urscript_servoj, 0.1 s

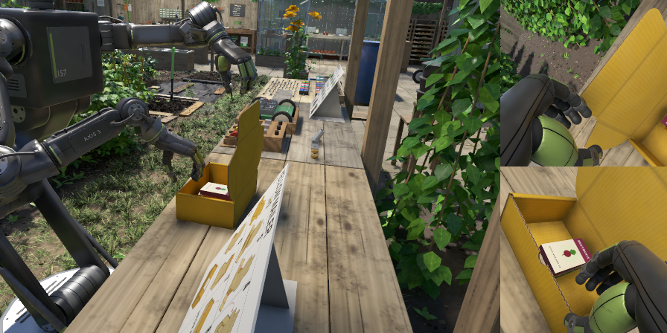R joints 32 31 -43 114 34 -71 18, 470 -70 107, 9 7 -99, 81 58 11, 37, tips 15 20 124, 21 72 126, 4 72 126, -12 72 122, -28 75 109. L joints 94 38 -80 105 62 -76 48, 550 107 318, 11 5 -99, -94 31 -9, 35, tips 15 -22 125, 21 -72 125, 4 -72 125, -12 -72 121, -28 -74 109. Torso joints 443. Base. Camera 865 -929 514, -23 90 -37, 96 26 5
servoj([0.5562, 0.5359, -0.7511, 1.9959, 0.5992, -1.2402, 0.3060]) # right
rq_move(158) # right
set_thumb([0.015, 0.020, 0.124]) # right
set_index([0.021, 0.072, 0.126]) # right
set_middle([0.004, 0.072, 0.126]) # right
set_ring([-0.012, 0.072, 0.122]) # right
set_little([-0.028, 0.075, 0.109]) # right
servoj([1.6397, 0.6692, -1.3885, 1.8242, 1.0776, -1.3279, 0.8379]) # left
rq_move(163) # left
set_thumb([0.015, -0.022, 0.125]) # left
set_index([0.021, -0.072, 0.125]) # left
set_middle([0.004, -0.072, 0.125]) # left
set_ring([-0.012, -0.072, 0.121]) # left
set_little([-0.028, -0.074, 0.109]) # left
set_torso([0.443])
set_base([0.000, 0.000, 0.0000])

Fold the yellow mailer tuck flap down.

servoj([0.5559, 0.5366, -0.7518, 1.9989, 0.5974, -1.2400, 0.3051]) # right
rq_move(171) # right
set_thumb([0.015, 0.022, 0.123]) # right
set_index([0.020, 0.070, 0.125]) # right
set_middle([0.004, 0.071, 0.125]) # right
set_little([-0.028, 0.074, 0.109]) # right
servoj([1.6569, 0.5218, -1.3961, 1.6746, 1.0043, -1.3670, 0.9316]) # left
set_thumb([0.015, -0.023, 0.124]) # left
set_middle([0.004, -0.071, 0.125]) # left
set_base([0.000, 0.000, 0.0001])
